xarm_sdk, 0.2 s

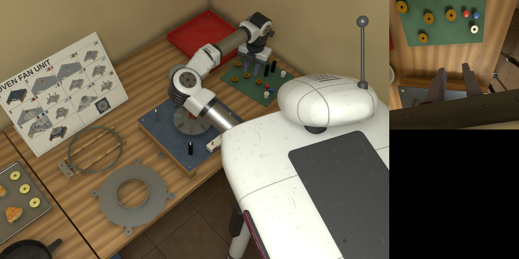R 689 -120 168, 0 0 -100, -75 -66 0, 29. Base. Camera -236 426 1311, 53 -18 -83, -32 -95 0
arm.set_servo_cartesian([688.8, -120.3, 167.8, -179.9, 0.2, -48.6])
arm.set_gripper_position(222)
base.move(0.0, 0.0, 0.0)

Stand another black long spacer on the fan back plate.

arm.set_servo_cartesian([720.3, -166.1, 152.7, -179.9, -0.4, -42.9])
base.move(0.0, 0.1, 0.0)
